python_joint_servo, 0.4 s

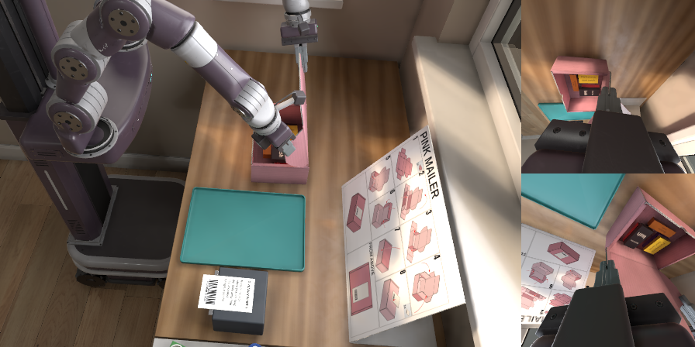R joints 5 20 14 104 38 21 102, 533 -183 914, 43 18 -89, -61 79 -13, 2. L joints -1 47 -17 95 26 46 73, 571 107 924, 19 -32 -93, 98 0 20, 2. Torso joints 607. Base. Camera 472 -904 1766, 0 60 -80, 100 5 4
right.servo_j([0.093, 0.349, 0.244, 1.818, 0.659, 0.372, 1.785])
right.gripper.move(0.002)
left.servo_j([-0.024, 0.817, -0.294, 1.657, 0.449, 0.803, 1.276])
left.gripper.move(0.002)
torso.move(0.607)
base.move(0.000, 0.000, 0.000)

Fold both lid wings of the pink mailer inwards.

right.servo_j([0.067, 0.256, 0.245, 1.919, 0.665, 0.283, 1.943])
right.gripper.move(0.034)
left.servo_j([-0.028, 0.816, -0.294, 1.660, 0.437, 0.798, 1.286])
left.gripper.move(0.000)
